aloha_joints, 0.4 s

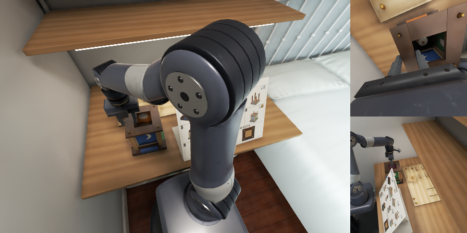R joints -33 20 92 1 69 35, 391 219 171, -1 0 -100, -4 -100 0, 40. Torso joints 388. Base. Camera 12 133 655, 58 -17 -80, -28 -96 0
[-0.578, 0.345, 1.601, 0.010, 1.200, 0.616, 0.36, 0.388, 0.000, 0.000, 0.000]

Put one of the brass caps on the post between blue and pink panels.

[-0.577, 0.335, 1.585, 0.010, 1.229, 0.615, 0.44, 0.388, 0.000, 0.000, 0.000]
